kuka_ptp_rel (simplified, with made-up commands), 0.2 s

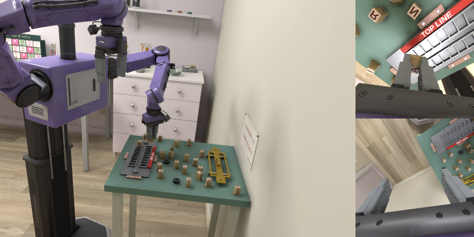R joints 158 38 59 99 98 125 -173, 392 -163 452, 0 0 -100, 0 100 0, 94. L joints 117 51 51 130 69 81 20, 373 182 87, -2 4 -100, -48 -88 -2, 18. Torso joints 831. Base. Camera 906 -857 666, -34 86 -38, 91 40 10

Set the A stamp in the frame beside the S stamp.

L: PTP_REL {A1 1.11, A2 -4.05, A3 -0.34, A4 4.17, A5 -0.04, A6 -0.88, A7 -13.15}
L: GRIP(0.1)
